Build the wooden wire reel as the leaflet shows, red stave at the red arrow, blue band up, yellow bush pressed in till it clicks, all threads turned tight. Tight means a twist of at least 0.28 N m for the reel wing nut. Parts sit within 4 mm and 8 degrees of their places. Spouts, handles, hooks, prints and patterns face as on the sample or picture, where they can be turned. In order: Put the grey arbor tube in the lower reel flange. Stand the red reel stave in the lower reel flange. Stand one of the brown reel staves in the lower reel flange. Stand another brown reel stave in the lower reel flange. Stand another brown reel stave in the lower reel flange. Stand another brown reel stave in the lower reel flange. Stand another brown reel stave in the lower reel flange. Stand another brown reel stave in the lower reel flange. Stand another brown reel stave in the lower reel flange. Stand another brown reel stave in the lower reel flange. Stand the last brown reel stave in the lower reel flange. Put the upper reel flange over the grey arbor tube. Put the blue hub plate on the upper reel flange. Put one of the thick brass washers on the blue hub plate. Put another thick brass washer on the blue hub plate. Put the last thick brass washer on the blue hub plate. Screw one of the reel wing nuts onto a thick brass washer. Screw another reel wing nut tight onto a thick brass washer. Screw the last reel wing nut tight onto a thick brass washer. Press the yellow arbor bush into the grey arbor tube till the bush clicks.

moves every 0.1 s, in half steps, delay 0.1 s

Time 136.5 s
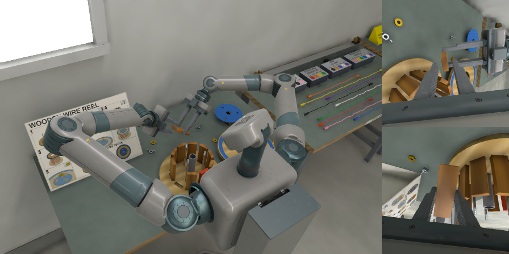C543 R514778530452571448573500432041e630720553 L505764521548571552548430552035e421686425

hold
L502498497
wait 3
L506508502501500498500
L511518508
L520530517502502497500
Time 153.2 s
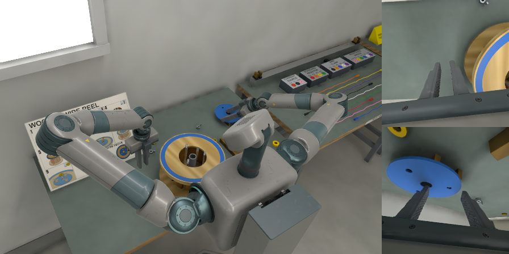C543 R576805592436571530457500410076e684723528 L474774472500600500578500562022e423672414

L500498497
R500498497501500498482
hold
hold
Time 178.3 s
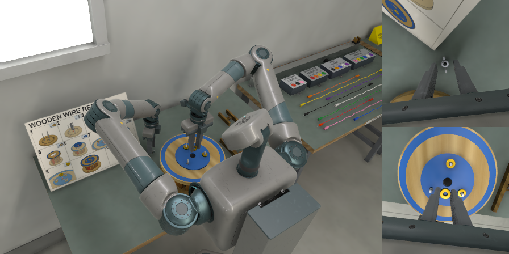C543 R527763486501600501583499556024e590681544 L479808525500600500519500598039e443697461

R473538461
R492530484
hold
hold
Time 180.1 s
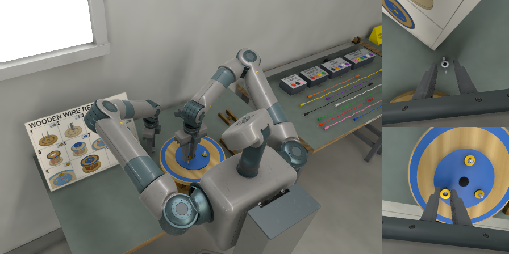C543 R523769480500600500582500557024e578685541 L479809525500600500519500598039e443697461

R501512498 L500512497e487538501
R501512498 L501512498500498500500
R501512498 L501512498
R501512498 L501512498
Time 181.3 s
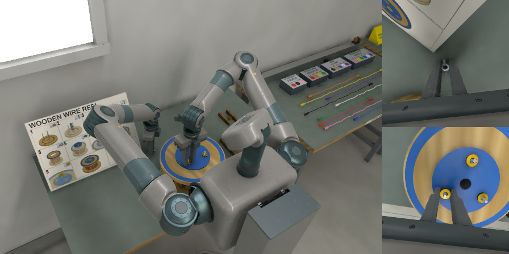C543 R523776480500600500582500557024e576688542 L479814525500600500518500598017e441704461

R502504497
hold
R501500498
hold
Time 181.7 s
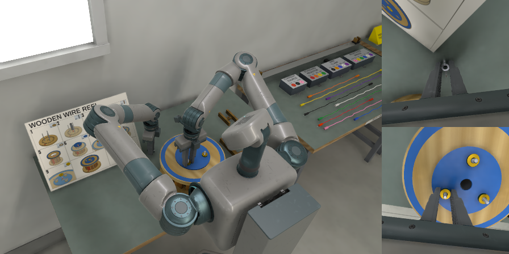C543 R523777480500600500582500557024e576689542 L479814525500600500518500598017e441704461

hold
R501498498501500498510
hold
hold
hold
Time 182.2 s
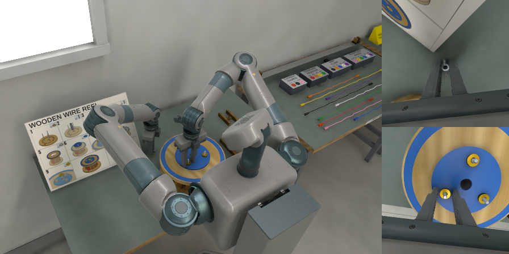C543 R523777480501600501582499557034e575689542 L479814525500600500518500598017e441704461

R501492498
R501480498
R502454504 L501492498
R504426515499504502500 L500480497
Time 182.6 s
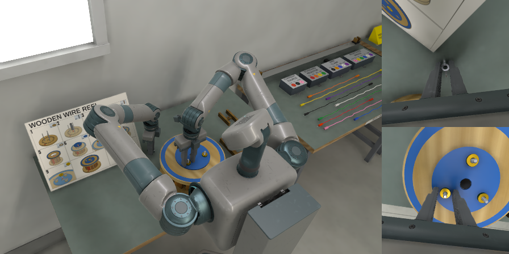C543 R523775480501600501582499557034e575688542 L479814525500600500518500598017e441704461

R511416547499512502500e571460507 L501456498
R519428590500524500500 L502424497
R528460626500532500500 L504390498
R533492651500540500500 L504362498e500426473
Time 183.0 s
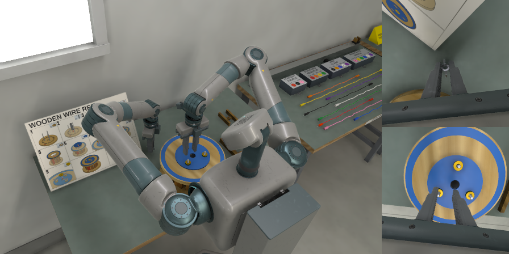C543 R524764489500600500586500550034e585682543 L479806525500600500518500598017e441700460

R536518660500542500500 L509346491e503414468
R534534662500544500500 L519340480e508408464
R533546661503544500500 L540356455500502500500e508412461
R532556658503544500500 L567384427498504499500e509418460
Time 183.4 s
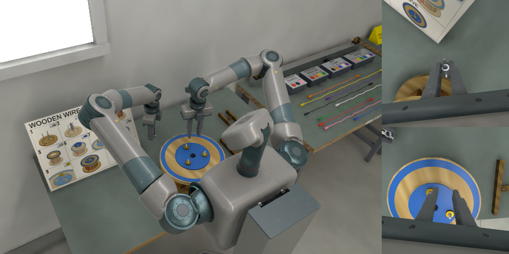C543 R529766514500600499596500529034e604688548 L480783524500600500518500598017e441687455

R532564655503544500505 L588416403498506499500
R531572652503544500500 L603440389498506499500
R531582650502544501500e541558512 L611456382498506499500
R529588646503544500500 L613464379498506499500
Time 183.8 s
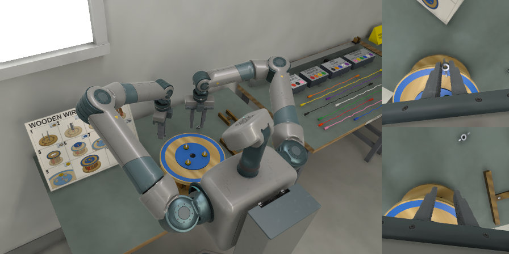C543 R534776539500600499600500505039e616697551 L494769510500600501521499598017e442674448

R528594643503544500500 L613468376498506499500e541440487
R526598639503544500500 L613468376498506499500
R524600625504540501500 L604482385498506499500
R519602602504532501500 L590504402
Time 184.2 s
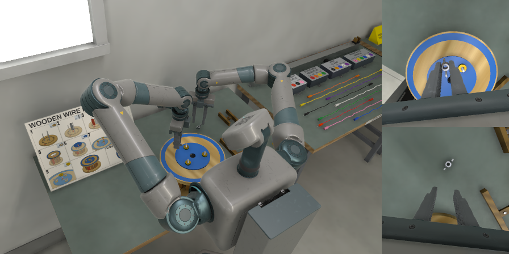C543 R538791562500600498598499481039e621706553 L512763491500600501524499597017e448663445

R512594570504522501500 L565524429
R505576538 L537536458498502499500
R500550514 L518532478
R499526502502502501500
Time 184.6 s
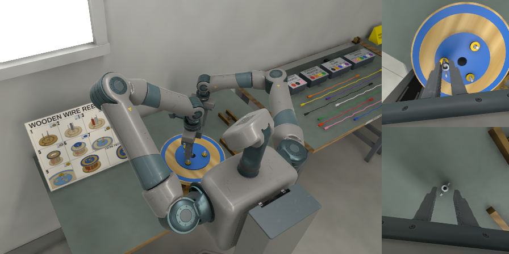C543 R540806574500600499595500469039e620715554 L523767481500600500525500597017e455659447

L502508494
hold
R500498497 L500500497
hold
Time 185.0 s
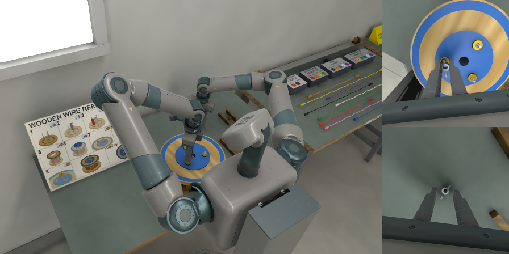C543 R540808574500600500595500468039e620717554 L523769480500600500526500597017e456660449

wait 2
R498496496 L498498496
L496498495
R498496496
hold
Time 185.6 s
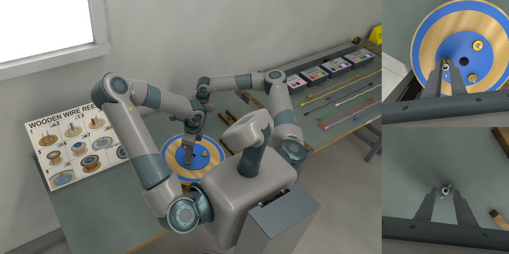C543 R540808574500600500595500468039e620717554 L523769480500600500526500597017e456660449

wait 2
R500498497
R500502497 L500500497
R500506497 L500502497
R501510498 L501506496
R501512498 L501510496
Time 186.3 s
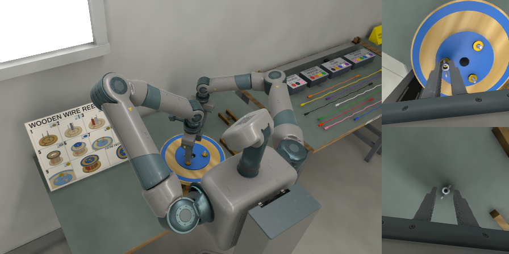C543 R540809574500600500595500468039e620717554 L523769480500600500526500597017e455660449

R501512498500498500500 L500512497
R500512497e490500500 L500512497
R500512497e489502502 L500512497e500508507
R500510497e489506502 L500512497
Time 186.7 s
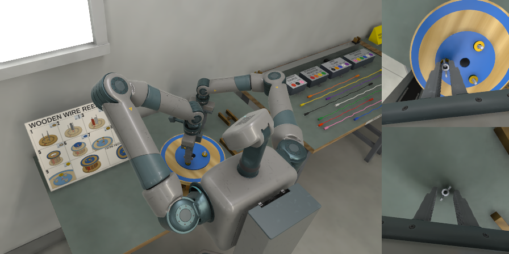C543 R540811574500600500595500469039e619718555 L523771480500600500526500597017e456661450

R500510497 L500510497
R500512497 L500510497
L500508497
hold
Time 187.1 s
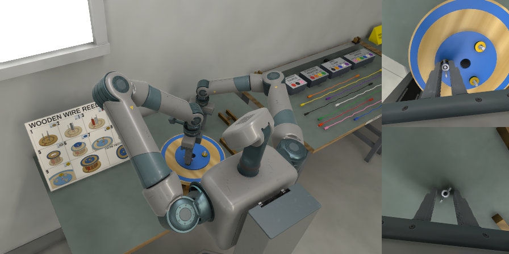C543 R540813574500600500595500469039e619719555 L523773480500600500526500597017e456661451

hold
hold
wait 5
R501496498501500498500
R501496498501500498469
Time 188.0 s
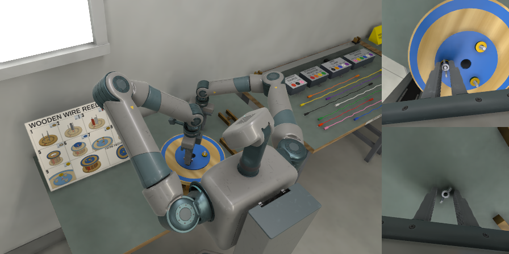C543 R540814574500600500595500469039e619719555 L523773480500600500526500597017e456661452

hold
hold
hold
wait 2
L500498497500548500500
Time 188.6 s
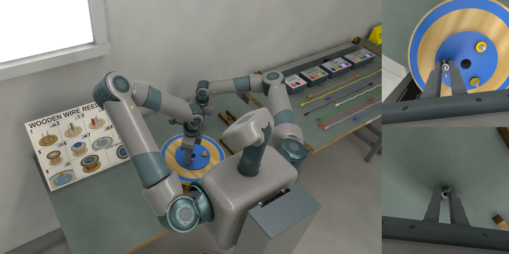C543 R540814574500600500595500469018e618719555 L523773480500600500526500597017e456661452

L500498497500598500500
R500498497 L500498497500638500500e462556515
L500498497500652500500
L500498497500656500500e465556514
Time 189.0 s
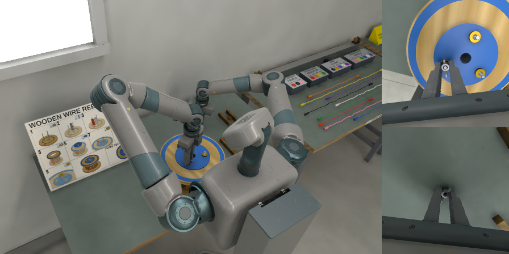C543 R540814574500600500595500469018e619719555 L523773480500600500562500579017e453666453

L500498497500658500500
L500498497501658498500e470554511
L500498497501658498500
L500498497501658498500
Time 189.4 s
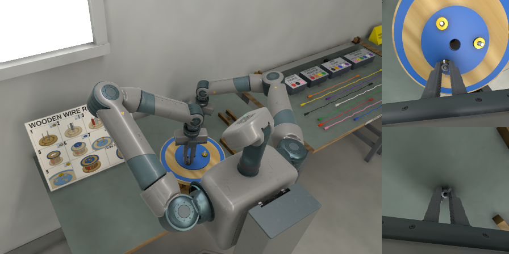C543 R540814574500600500595500469018e619719555 L523774480500600500600500504017e448674455

L498498496501658498500e477552508
L498498496500660500500
L498498496501660498500
L498498496501658498500e483550507
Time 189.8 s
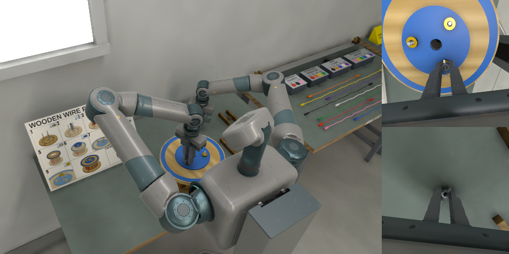C543 R540814574500600500595500469018e619719555 L523774480500600500567500426017e445682457

L498498496501658498500
L498498496500658500500e487542508
L500500497500658500500
L500500497500658500500
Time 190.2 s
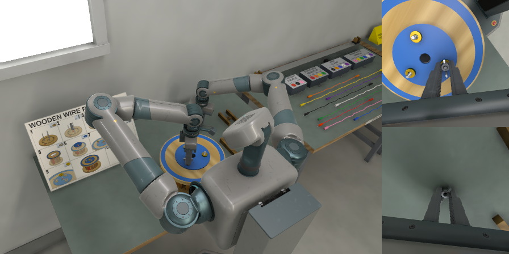C543 R540814574500600500595500469018e619719555 L523774480500600500486500401017e443689458

L500500497501660498500e489540505
L498500496501660498500
L498500496501660498500
L498500496500656500500
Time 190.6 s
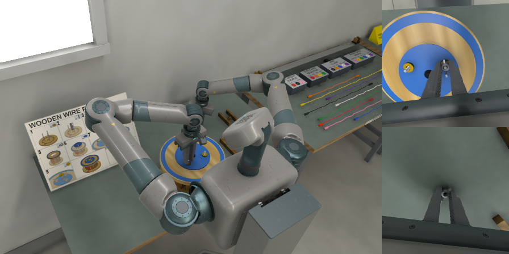C543 R540814574500600500595500469018e618719555 L523774480500600500415500447017e441695459

L498500496500654500500
L498500496500652500500e497532505
L498500496500652500500
L498500496500652500500
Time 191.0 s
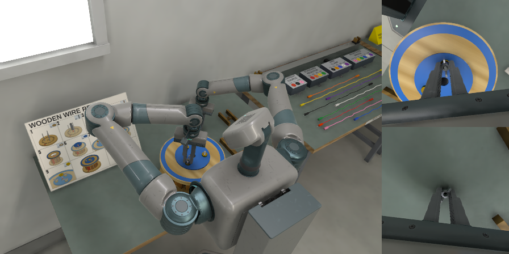C543 R540814574500600500595500469018e619719555 L523774480500600500405500530017e440701461

L498500496500650500500
L498500496498618499500
L498500496498572499500
hold
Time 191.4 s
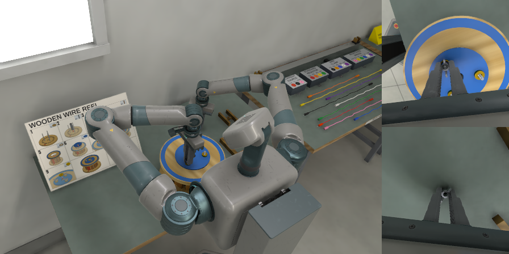C543 R540814574500600500595500469018e619719555 L523774480500600500455500589017e440706461

hold
L498498496500504500500
hold
hold
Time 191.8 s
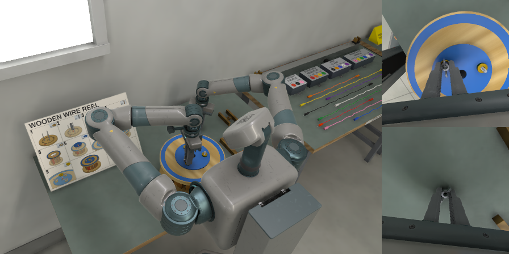C543 R540814574500600500595500469018e619719555 L523774480500600500468500595017e440707462

L500498497
hold
hold
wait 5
L500498497500454500533
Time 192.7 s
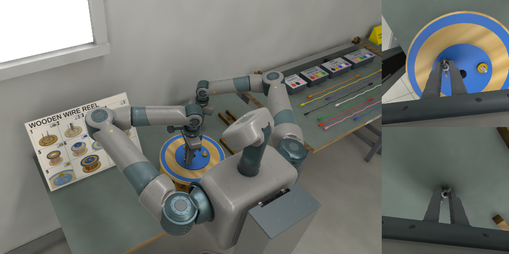C543 R540814574500600500595500469018e619719555 L523774480500600500469500595017e440707462

L498498496500408500500
L498498496500370500500
L498498496500354500500
L501500496500348500500e500470493
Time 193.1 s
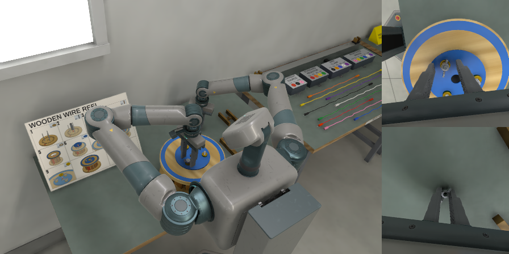C543 R540814574500600500595500469018e619719555 L522774480500600500429500570050e440705461

L501500496500346500500
L500498497500346500500
L500498497500346500500
L500498497500346500500e501468491
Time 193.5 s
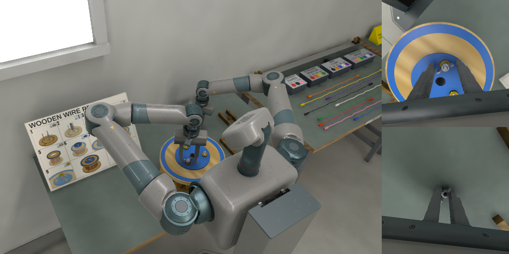C543 R540814574500600500595500469018e619719555 L523774480500600500400500493050e441700460

L500498497500346500500
L500498497500346500500
L500498497500344500500e507460490
L500498497500344500500
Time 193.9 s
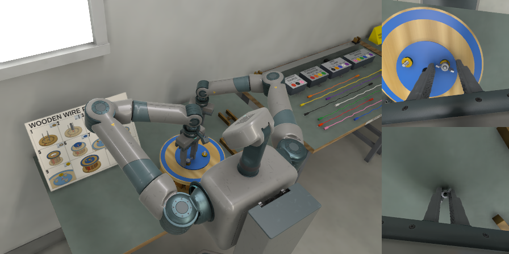C543 R540814574500600500595500469018e619719555 L523774480500600500440500420050e441695459

L500498497499344502500
L500498497500346500500
L500498497500346500500
L500496497500346500500e510462490
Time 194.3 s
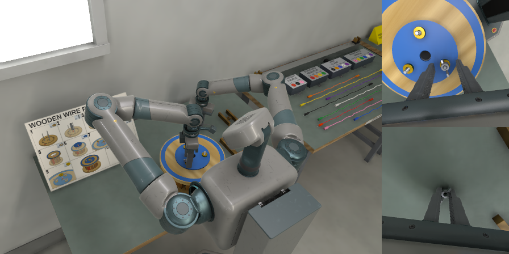C543 R540814574500600500595500469018e619719555 L523774480500600500521500402050e443688458

L500498497500346500500
L500498497500346500500
L500498497500344500500e515458489
L500498497500344500500
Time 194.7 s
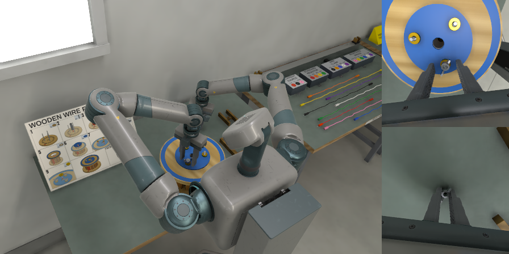C543 R540814574500600500595500469018e619719555 L523774480500600500587500452050e445682457

L500498497500342500500e521452488
L500498497500342500500
L501498498500340500500
L501498498500338500500e524450487
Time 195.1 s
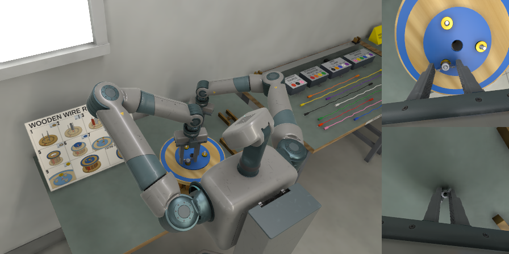C543 R540814574500600500595500469018e619719555 L523774480500600500593500536050e448674455

L500498497500338500500
L500496497500342500460e533444484
L500498497500382500460
L500498497501430498479
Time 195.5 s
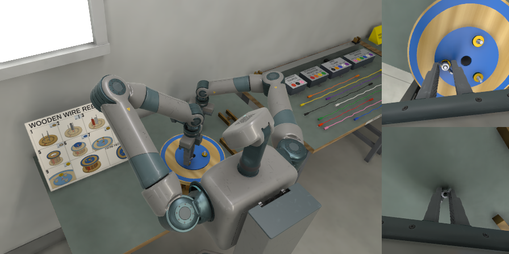C543 R540814574500600500595500469018e619719555 L523774480500600500532501595018e454665453

hold
hold
hold
hold
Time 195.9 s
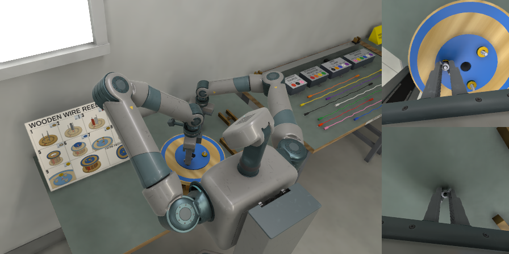C543 R540814574500600500595500469018e619719555 L523774480500600500512500599018e456662452

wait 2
L500498497501550498500
L500498497501600498500
L500498497501642498500e464556513
L500498497501656498500
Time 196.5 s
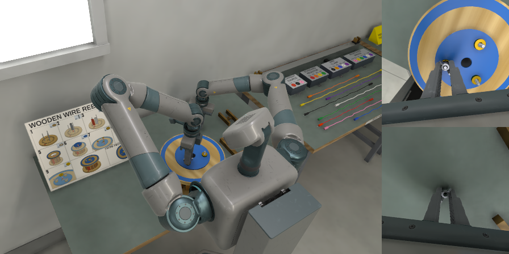C543 R540814574500600500595500469018e619719555 L523774480500600500541500591018e454664452

L500498497501660498500
L500498497501662498500e466558513
L500498497501660498500
L500498497501658498500
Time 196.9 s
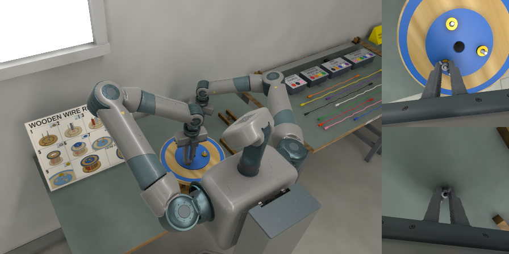C543 R540814574500600500595500469018e619719555 L523774480500600500597501526018e449673455

L500498497500656497500
L500498497500656497500e478548507
L500498497500654497500
L500498497500654497500
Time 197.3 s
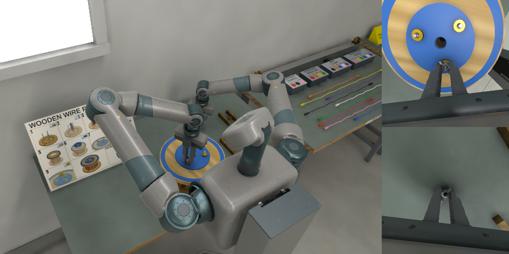C543 R540814574500600500595500469018e619719555 L523774480499600500582501443018e445681457

L500498497498654499500
L500498497498654499500e483548507
L500498497498656499500
L500498497498656499500
